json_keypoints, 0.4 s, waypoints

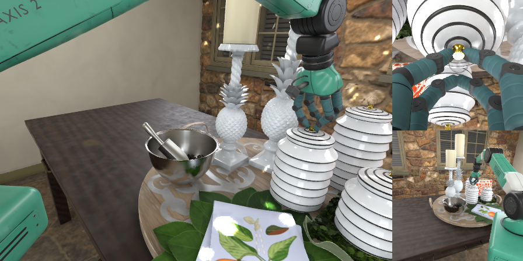R 437 -622 272, 19 -31 -93, 85 52 0, 7, tips 18 -10 146, 18 13 146, -18 4 145, -18 -6 145. Camera -94 -330 449, 93 2 -37, 4 -100 3
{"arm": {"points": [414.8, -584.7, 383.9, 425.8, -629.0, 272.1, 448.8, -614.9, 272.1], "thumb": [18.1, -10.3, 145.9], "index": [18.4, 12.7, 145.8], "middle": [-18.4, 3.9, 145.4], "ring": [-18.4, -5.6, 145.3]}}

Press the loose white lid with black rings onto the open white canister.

{"arm": {"points": [414.3, -584.2, 386.2, 429.0, -627.1, 274.7, 446.0, -616.7, 274.7], "thumb": [18.1, 12.6, 133.5], "index": [18.4, -21.4, 125.8], "middle": [-18.4, -27.1, 124.4], "ring": [-18.4, 24.4, 125.3]}}
